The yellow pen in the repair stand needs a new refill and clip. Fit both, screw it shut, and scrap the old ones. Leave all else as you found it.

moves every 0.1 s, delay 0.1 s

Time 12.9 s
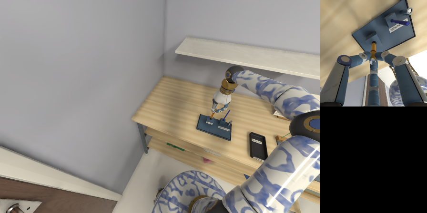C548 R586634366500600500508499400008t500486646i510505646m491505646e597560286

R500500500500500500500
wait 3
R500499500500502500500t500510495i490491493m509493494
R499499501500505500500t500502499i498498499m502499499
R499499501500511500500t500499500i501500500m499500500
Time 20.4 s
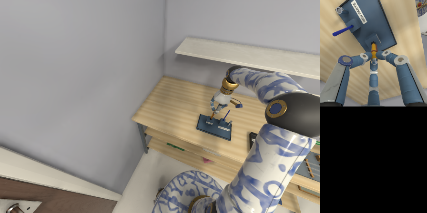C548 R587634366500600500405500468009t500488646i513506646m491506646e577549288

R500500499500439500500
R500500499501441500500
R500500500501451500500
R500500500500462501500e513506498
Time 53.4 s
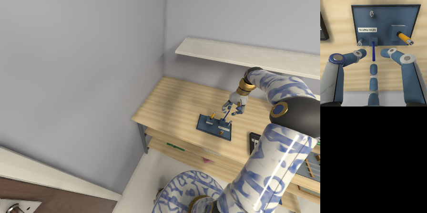C548 R608635365500600500442500581035t500474647i522513647m478513647e582553291

hold
R500500500t500509500i491495500m509495500
Rt500511502i492496501m508495501
Rt500512501i492496501m508495501
Rt500511499i491495500m508495500
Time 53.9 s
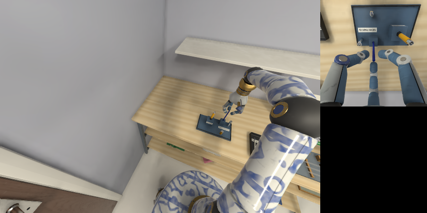C548 R608635365500600500442500581018t500484648i515509648m485509648e582553291

Ri492495499m508495499
hold
hold
Rt500502500i496498498m504498498
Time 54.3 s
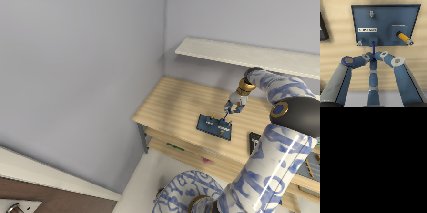C548 R608635365500600500442500581004t500491647i509505648m491505647e582553291

Ri494497497m506497498
Rt500503499i493496496m508496497
Rt500504499i491496496m509496496
Rt500505498i490495495m510496495
R500499500t500505497i489495494m510496494
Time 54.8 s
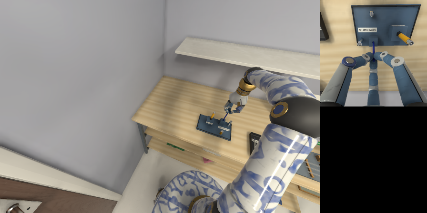C548 R608635365500600500442500581002t500491648i508504647m492504648e582553291

R500496500
R500492500
R500488500
R500485500
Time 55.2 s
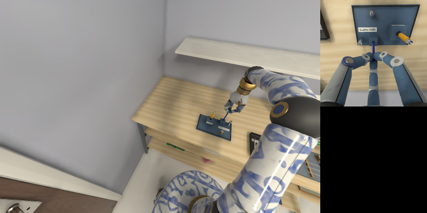C548 R608633365500600500442500581001t500491647i508504647m492504647e582553290

R500481500
R500475500
R497467500
R492461501
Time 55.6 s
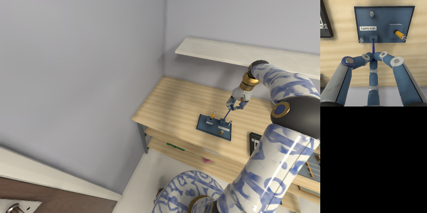C548 R608624365500600500442500581001t500491647i508504647m492504647e580551289

R483457501
R474456502
R470460501
R470468501
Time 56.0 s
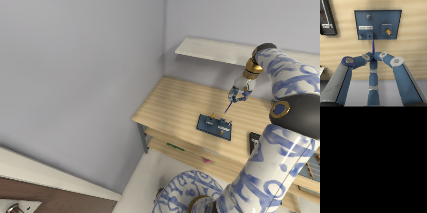C548 R600606366500600501442499581001t500491647i508504647m492504647e575548288

R472481502
R475493502
R483504501
R491509500
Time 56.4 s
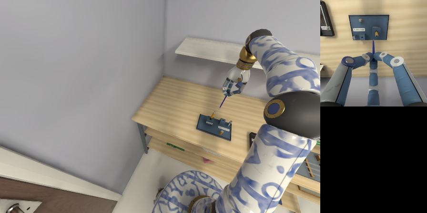C548 R589600366500600500442500581001t500491647i508504647m492504647e571546287

R496508500
hold
hold
hold
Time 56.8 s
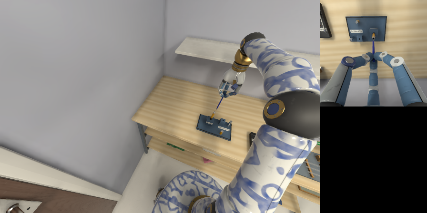C548 R587602366500600500442500581001t500491647i508504647m492504647e571546287

R500501500
R500503500
R499505500
R499505501
R499505501
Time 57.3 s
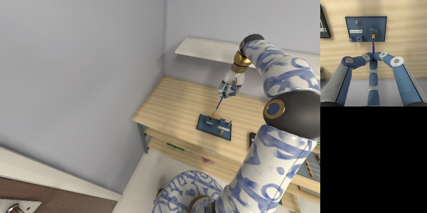C548 R587604366500600500442500581001t500491647i508504647m492504647e571546287

R500505500
R500505499
R500506499
R500506500
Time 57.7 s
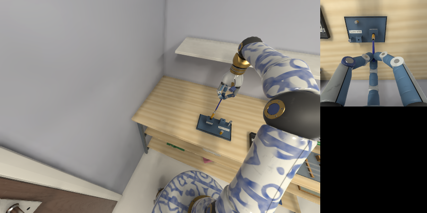C548 R587606366500600500442500581001t500491647i508504647m492504647e571546287

R500505500
R500505500
R500505500
R500506500
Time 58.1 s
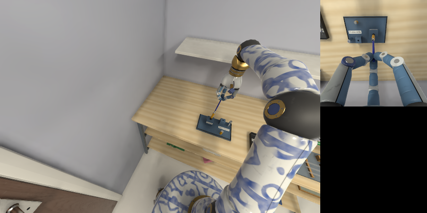C548 R587609366500600500442500581001t500491647i508504647m492504647e571546287

R500505500
R500504500
hold
hold
